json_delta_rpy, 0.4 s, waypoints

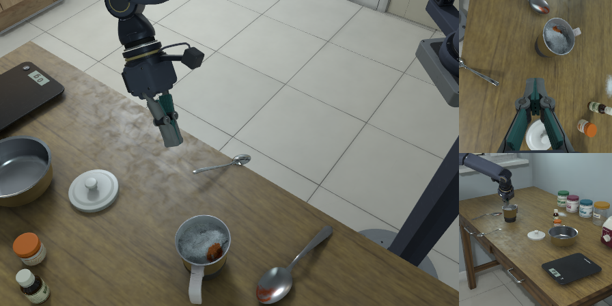R 662 53 173, -20 56 -80, 56 74 38, 0. Camera 634 544 718, -9 -63 -77, -99 14 0

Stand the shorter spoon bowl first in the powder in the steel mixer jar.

{"arm": {"position": {"x": -5.6, "y": -4.6, "z": -5.9}, "rotation": {"roll": -3.2, "pitch": 2.6, "yaw": -10.4}}}
